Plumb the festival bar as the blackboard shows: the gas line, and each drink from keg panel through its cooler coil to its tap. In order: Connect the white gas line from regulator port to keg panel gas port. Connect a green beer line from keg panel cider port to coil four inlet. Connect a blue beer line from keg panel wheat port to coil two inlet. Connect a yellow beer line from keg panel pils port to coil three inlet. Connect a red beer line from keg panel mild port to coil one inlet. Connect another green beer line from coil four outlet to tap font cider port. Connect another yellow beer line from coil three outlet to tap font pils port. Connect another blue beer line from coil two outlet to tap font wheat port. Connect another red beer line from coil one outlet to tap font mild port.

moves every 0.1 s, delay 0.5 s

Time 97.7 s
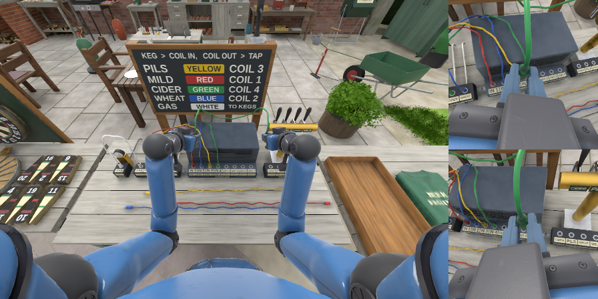C550 R546621367479560577596500527015e558651275 L475621366529560574593500463015e453650275 E500550

R501549503 L501550503
R501550502 L503550502
R502550501 L506550502
R504549501 L509549502
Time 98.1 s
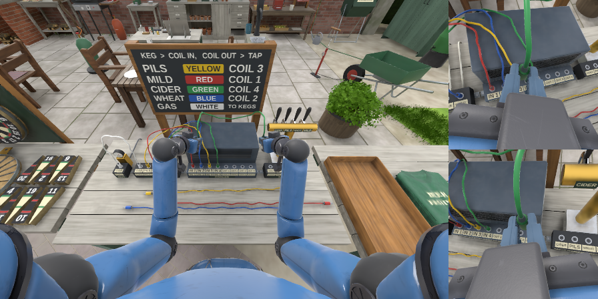C550 R546638373479560577596500527015e558653266 L475638372530560574593500463015e452653267 E500550

R507544501 L517545501
R511538500 L527538500
R515528499500501500500 L538527499
R519518499 L546518499
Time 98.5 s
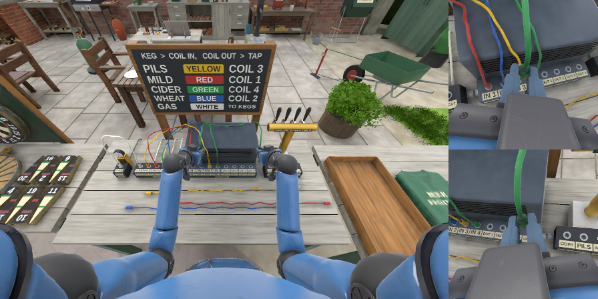C550 R546660375479560577596500527015e558655256 L476660374529560574593500463015e451655257 E500550

R520510500 L549510500
R520506501 L550505500
R519503501 L550503501
R519502502 L550502503
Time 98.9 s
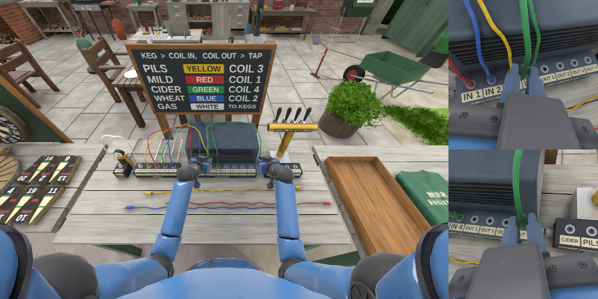C550 R550676375479560577596500527015e558656252 L485676375529560574593500463015e452656254 E500550

R519502504 L550501504
R520503507 L550502506
R520505511 L548505511
R518510514 L544510515
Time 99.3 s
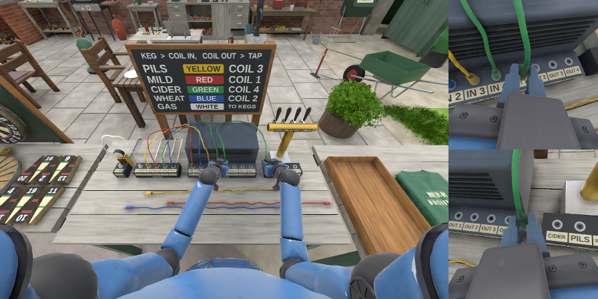C550 R560681375479560577596500526015e559656252 L510681375529560574593500464015e458654260 E500550

R513519515 L533519514
R508526512 L521526511
R503524506 L510525506
R501517501 L502518501
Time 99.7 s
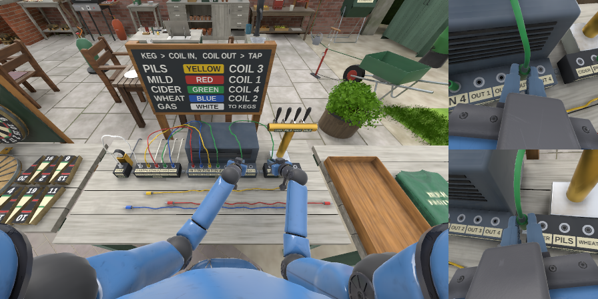C550 R569682379479560577596500527015e561655257 L532682379529560575593500464015e469650270 E500550

R500509499 L498509499
hold
hold
L500500500
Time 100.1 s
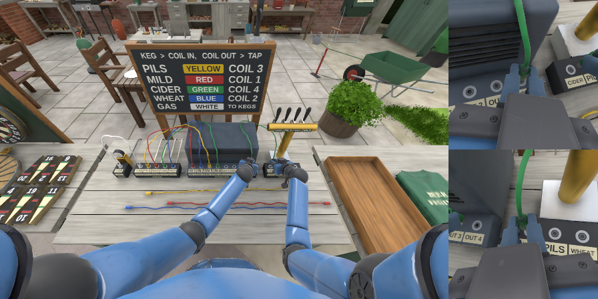C550 R573692384479560577596500526015e563654261 L543692383529560574593500463015e477645277 E500550

hold
L500500500
L500500500
R500499500
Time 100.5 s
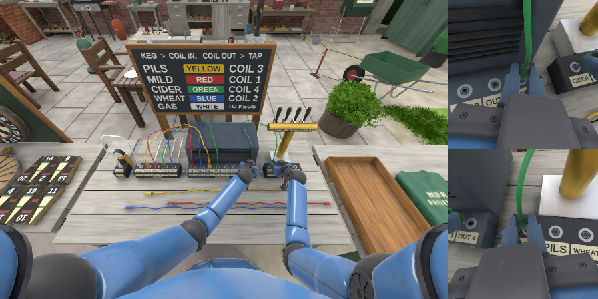C550 R573695384479560577596499526015e563654262 L543695384529560574593500463015e477645278 E500550

hold
hold
hold
R501503500 L502502501
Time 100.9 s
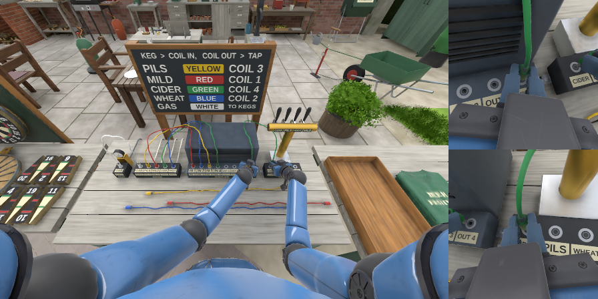C550 R573695384479560577596499526015e563654262 L543695384529560574593500463015e477644278 E500550

R502506500500500501500 L503504501
R502505500 L502503501
L501503500
R500503500 L500504500
R500506500 L500507500
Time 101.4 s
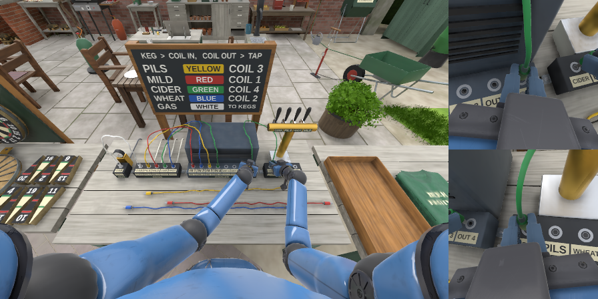C550 R573695384479560577596499526015e563654262 L543695384529560574593500463015e477644278 E500550

R500509500 L500509500
R500510500 L500511499
R500514499 L500515499500501500500
R500518499 L500521499
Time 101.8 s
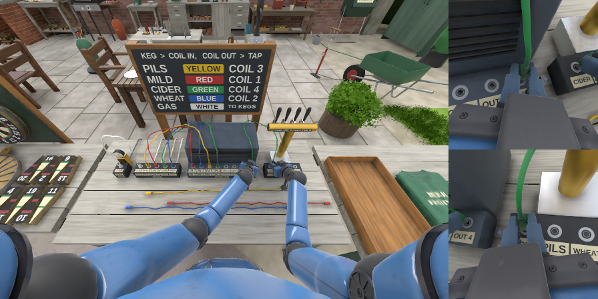C550 R574697384479560577596500526015e563654263 L544697384529560574593500463015e478644279 E500550

R500520500 L500521499498500500500
R500521500 L499525499
R500521500 L499525500
R500520499 L500520501
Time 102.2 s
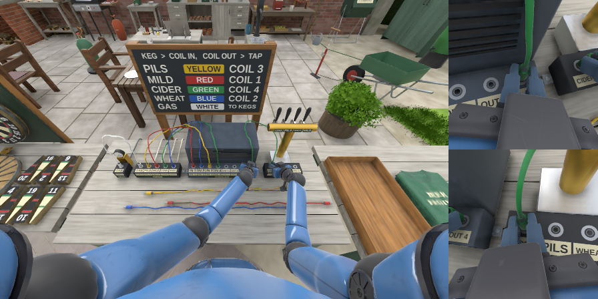C550 R574701385479559578597500526015e564654264 L544700385530558575593500463015e480643281 E500550

R500513499 L500513500
R500506499 L500505500
R500502499 L500501501
R500499500 L500498501
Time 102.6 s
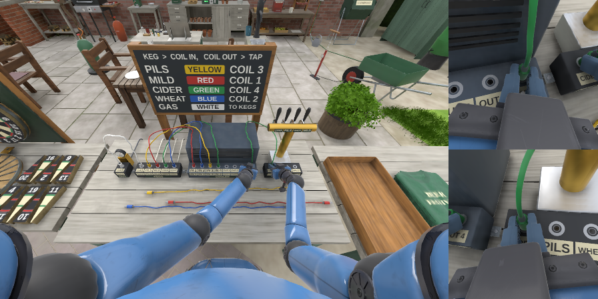C550 R575702387479556580597499526015e565654267 L545702387531556577593500463015e481642284 E500550

R500498500 L501497501
hold
hold
R500498499500500500514 L501497500501500500514
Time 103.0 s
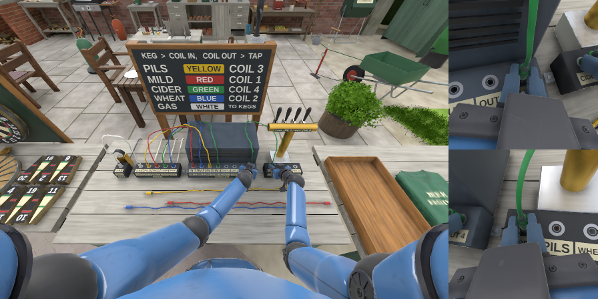C550 R574701384479559578596500526015e564654263 L544702384530559575593500463015e479643279 E500550

hold
hold
R500498499501500500500
hold
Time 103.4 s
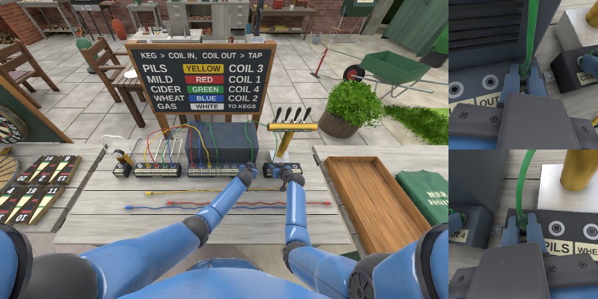C550 R573701384479560577596500526015e564654263 L543702384530560574593500463015e479643280 E500550

L499501499
R502499494 L496499494
R505495483 L492495484
R507492474498498498500 L486493475498501502500
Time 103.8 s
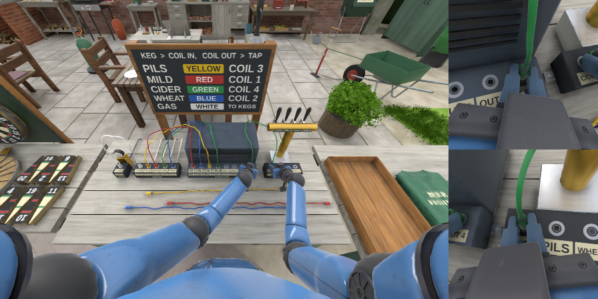C550 R574701384479560577596500526029e564654263 L544701384530560575593500463028e479643280 E500550

R508491470495495493500 L480492471495504506500
R508493472493492490500 L475493472493507510500
R507496477492491488500 L471496477492508512500
R507498482491490487500 L468498481491508512500
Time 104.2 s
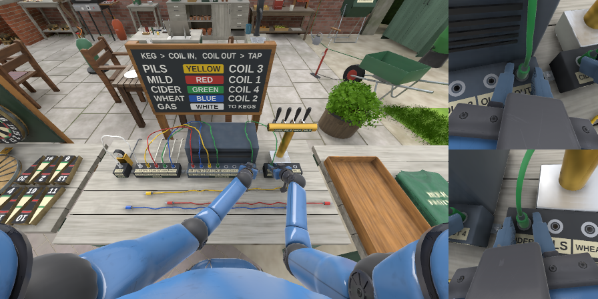C550 R574700380479560577596500526029e563655259 L542700381530560575593500463029e476646275 E500550

R507499485490490487500 L465499484491508513500
R508498486490490488500 L460500485491508513500
R507498486490490488500 L457499486490508513500
R507499488491490487500 L454499486490508513500
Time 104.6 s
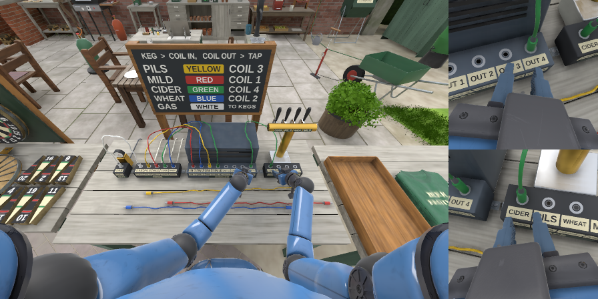C550 R578697369480569569592490537029e562656254 L532697370527570566589508454029e468651267 E500550

R507499490491490487500 L452500488491508513500
R507500491491491487500 L449502489491508513500
R507501492491491487500 L447502490491508513500
R508501493490490488500 L446502490490508513500
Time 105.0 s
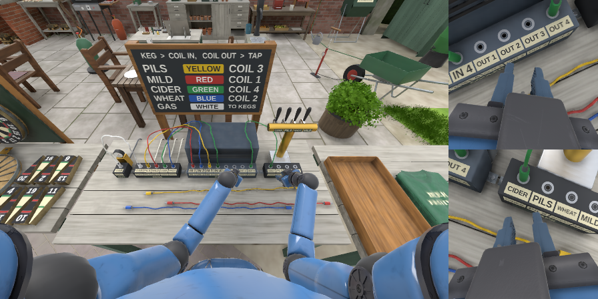C550 R581696362485582555582480553029e562655255 L515696362520583552580517442029e462653262 E500550

R508501494490490488500 L445502491490508513500
R508502494491490487500 L444502492491508514500
R508502495491490487500 L444502493491508514500
R508502496491490487500 L443502493491508513500
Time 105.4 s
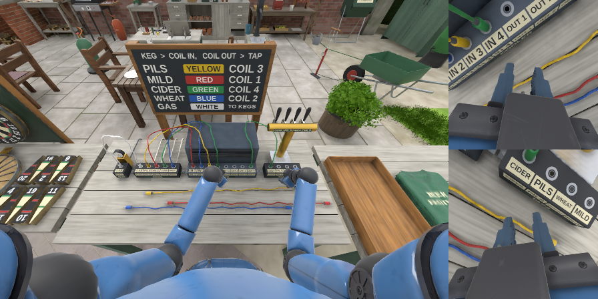C550 R585696358496591542569472567029e563655258 L493696356509592538568522430029e457654261 E500550

R508502497491491487500 L443503494491508513500
R508503498490491487500 L444504494491508514500
R508503499491490488500 L445503495491508514500
R508504499491490488500 L447504496491508513500
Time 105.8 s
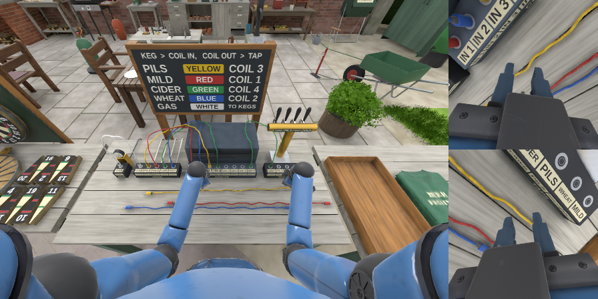C550 R588697355508596528551471581029e563654263 L469697352495597524553523419029e454654261 E500550

R508504500491490487500 L448505496490508513500
R508504500491490487500 L451505496491508514500
R508505500491491487500 L454505497491508514500
R507506501491491487500 L457506497491508514500
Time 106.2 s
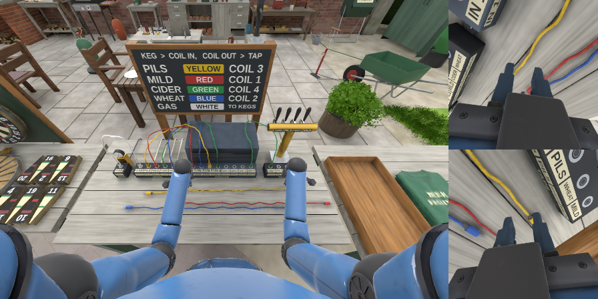C550 R592698354524596517533475591029e563653267 L444699349479597513538520410029e451654263 E500550

R507508502491490487500 L461507498491508513500
R506509502491491488500 L468508499492508512500
R505509502492492489500 L477508500493507512500
R503509501494493492500 L485509499494505509500
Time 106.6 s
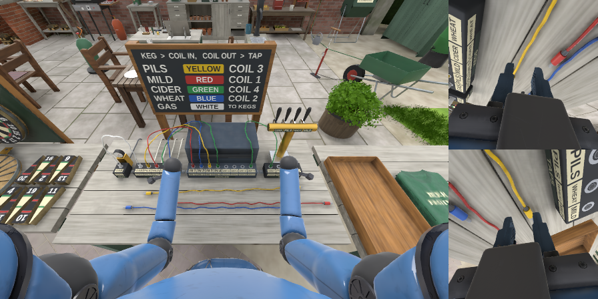C550 R596701355541591509515484598029e561652270 L423701348461592503523513404029e449653266 E500550

R502509500497496495500 L491510499496504506500
R501507500498498497500 L495507500
L499503500500501501500
hold
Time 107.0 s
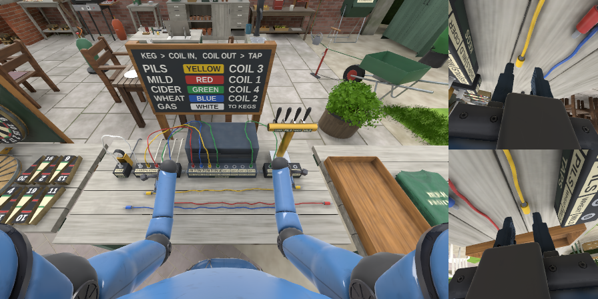C550 R598704356556583504499496600029e560651274 L409705347445583497510503401029e448652269 E500550

hold
hold
R508501500 L493501500
R517503501 L485502499
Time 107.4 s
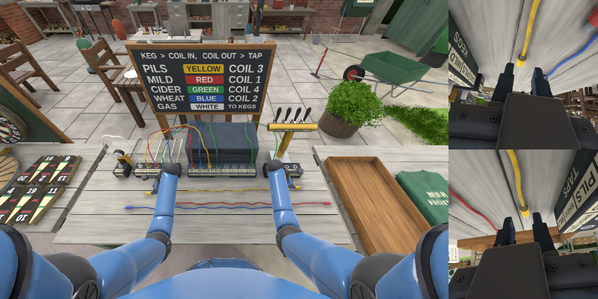C550 R599708356560580503494501600029e559651275 L406708347440580496506500400029e448652270 E500550

R523507502 L480506499
R524511502501500500500 L479511500500501501500
R518515501 L484515500
R510517500 L491517500
R505515500 L496514500
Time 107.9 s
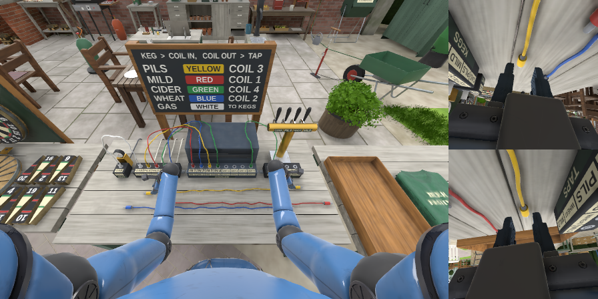C550 R601708356560580503495501600029e561650275 L404708347440580496506500400029e447652270 E500550

R501511501 L499510500
R500506500 L500506500
hold
hold
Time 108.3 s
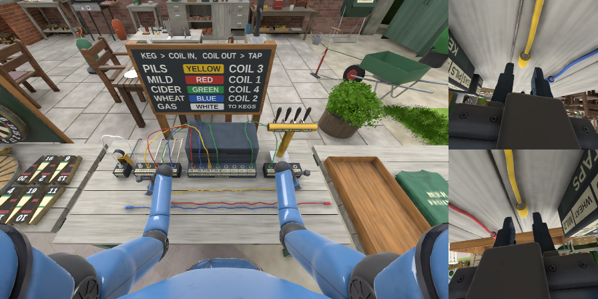C550 R610714357560580503495500600029e563649278 L396714346440580496505500400029e445651271 E500550

R499500500500501501471 L501500500500500500471
hold
R500500500500500500500 L500500500
hold
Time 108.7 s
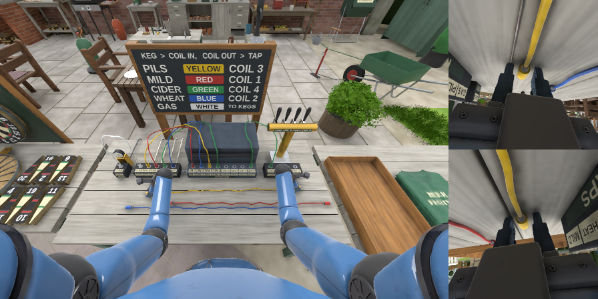C550 R611718357560580504495500600029e564649279 L395718346440580497505500400029e445651272 E500550

hold
hold
hold
hold
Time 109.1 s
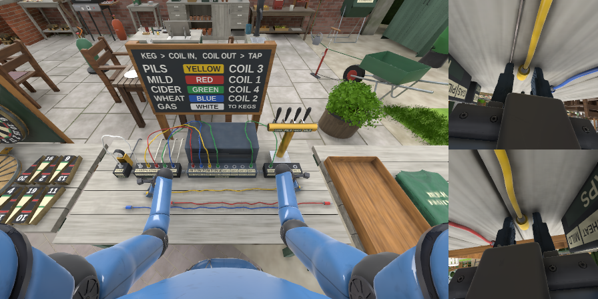C550 R611718357560580503495500600029e564649279 L396718347439580497505500400026e445651272 E500550

R499491500502502502500 L501491500502498498500
R498481499504504505500 L502481500504496495500
R497476499506506508500 L504476499507494491500
R495475499508509511500 L507475499509492489500
R493475498509510513500 L509475500509491488500
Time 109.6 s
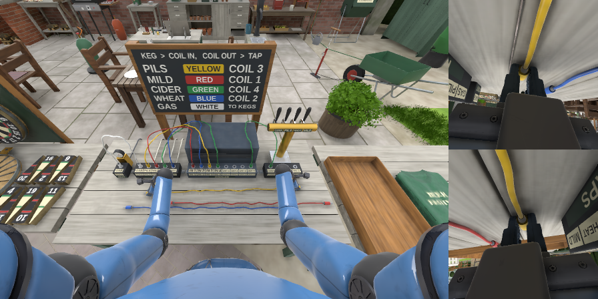C550 R611718357560580503495500600015e564649279 L396718346439580497505500400015e445651272 E500550

R492476498509510513500 L510476500509491488500
R491477499509510513500 L510477501510491488500
R490477499509510513500 L511477501510490488500
R490476498509510513500 L512476501509490487500
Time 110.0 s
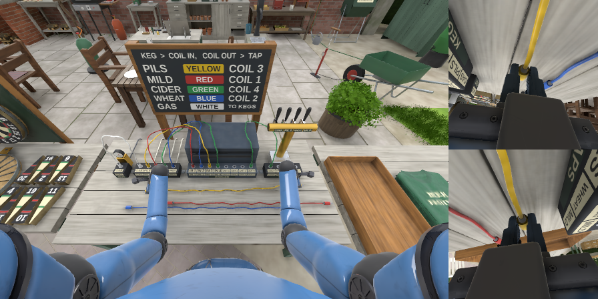C550 R609708357550586506505491599015e564650275 L398708347450586500514509401015e444652268 E500550

R489476498509510513500 L514476501509491487500
R488477498509510513500 L514477501510491488500
R488477499509510513500 L515477501510491488500
R488476499509510513500 L516476501510491487500
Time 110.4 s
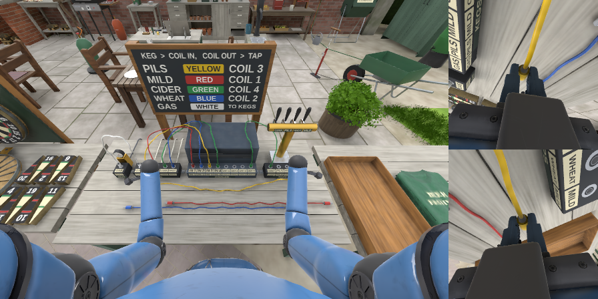C550 R605698356533594512523479595015e565651272 L402698347466594508531519407015e443653266 E500550

R487476499509510513500 L516476502510491487500
R486476499510510513500 L517476502509490488500
R485475499510510513500 L518475502509490488500
R485474498509509513500 L519474502510491487500
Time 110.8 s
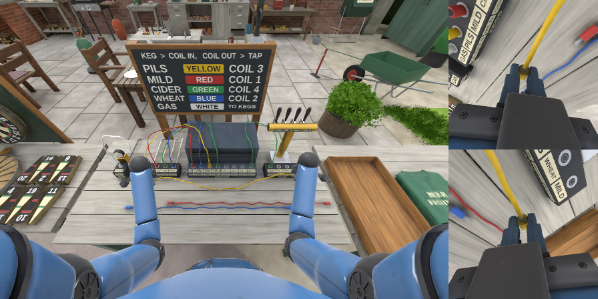C550 R600687355517596522542473586015e566652269 L409687347482597519548525416015e443654264 E500550

R484474499509509513500 L520474501510491487500
R483473499509510513500 L521473502510491488500
R482472499509510513500 L523472503510491488500
R481471499509510513500 L524471503510491487500
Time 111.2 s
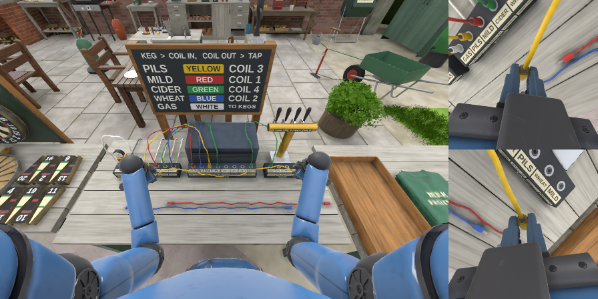C550 R594676355502594534561471574015e566653266 L416676348497595532565526428015e443654261 E500550

R480470500510510513500 L526470503510491487500
R478468500510509513500 L528468504510491488500
R475466500509509513500 L531466504510491488500
R473464501509509512500 L535464504510492488500
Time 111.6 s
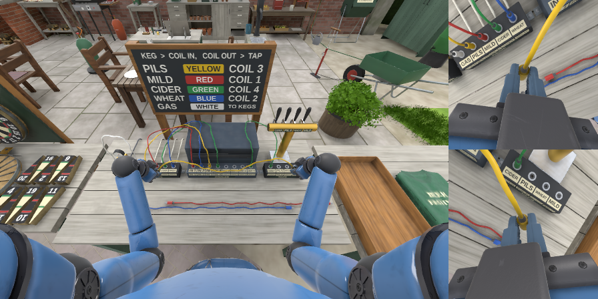C550 R586664354490587548576476560015e566654263 L426664349508588546579523443015e444655258 E500550

R470463502509509512500 L538462506510492488500
R469462504508508511500 L539462507508493489500
R468463505507507509500 L540463508507494491500
R468465508505505507500 L541465511506495493500
